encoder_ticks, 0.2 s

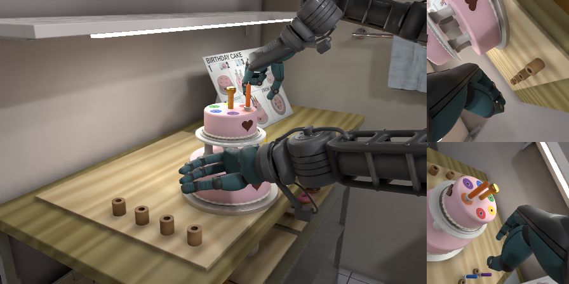R joints 106 36 -100 118 -121 91 -109, 514 -115 1085, 6 -33 -94, 100 8 3, 22, tips 15 21 124, 15 73 125, 6 44 74, -10 40 66. L joints 77 58 -98 108 -1 -23 -8, 656 197 994, 96 17 -23, -11 96 25, 0, tips 14 -42 124, 21 -52 126, 4 -51 125, -13 -51 122. Torso joints 356. Base. Camera 596 780 1288, 3 -94 -34, -100 -3 0
3255,2455,913,3389,672,3088,812,22,15,21,124,15,73,125,6,44,74,-10,40,66,2928,2709,929,3275,2041,1783,1956,0,14,-42,124,21,-52,126,4,-51,125,-13,-51,122,356,0,0,2048

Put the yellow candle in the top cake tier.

3220,2500,872,3418,636,3122,902,22,15,20,124,15,73,125,6,44,74,-10,40,66,2927,2709,929,3276,2040,1783,1956,0,14,-45,123,22,-49,125,4,-51,125,-13,-51,122,356,0,0,2048
